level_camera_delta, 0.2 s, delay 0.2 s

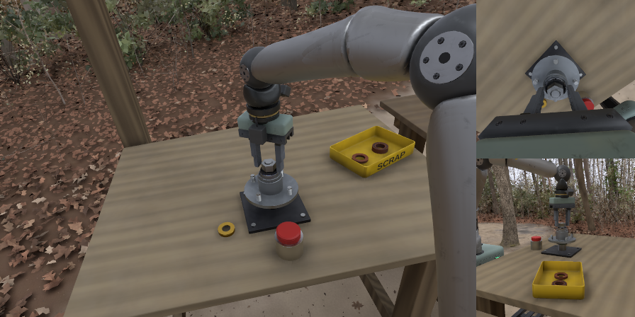R 18 401 583, 0 100 0, 86 0 -51, 46. Base. Camera 539, -7 54 84, 99 13 0

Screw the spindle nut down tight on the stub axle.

R500500500500500500470 B500500500
